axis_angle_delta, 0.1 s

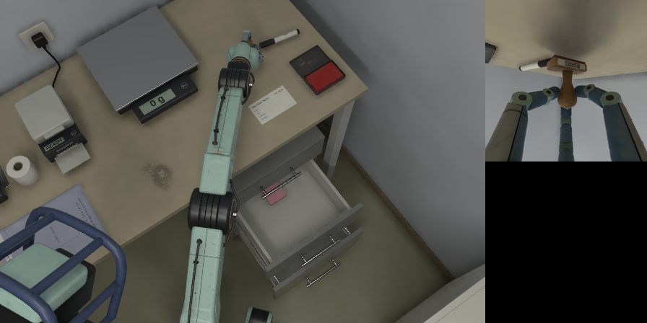R 868 49 952, 85 5 -52, 20 88 42, 25, tips 0 -19 146, 19 12 146, -17 10 146. Camera -7 -185 2211, 37 13 -92, 20 -98 -6

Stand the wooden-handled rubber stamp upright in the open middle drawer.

position: -0.6 -0.1 1.9; rotation: -0.12 0.98 0.16 0.1; gripper: 1.0; thumb: 0.0 1.1 -0.4; index: -1.5 -1.0 -0.7; middle: 1.3 -0.7 -0.7
